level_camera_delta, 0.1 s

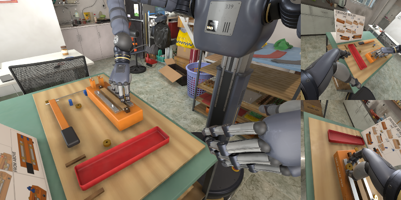R -106 344 561, 0 100 0, -8 0 -100, 19, tips 15 29 124, 24 63 126, 6 62 125, -10 43 56, -22 42 51. L 147 186 213, -19 57 80, 92 -18 34, 96, tips 15 12 123, 21 -106 124, 4 -106 125, -13 -107 122, -28 -104 102. Base. Camera 441, -2 54 84, 100 3 0

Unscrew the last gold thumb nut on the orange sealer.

R500500500500490500485t501510498i499494498m500496499r500500500l500500500 L500500500 B500500500
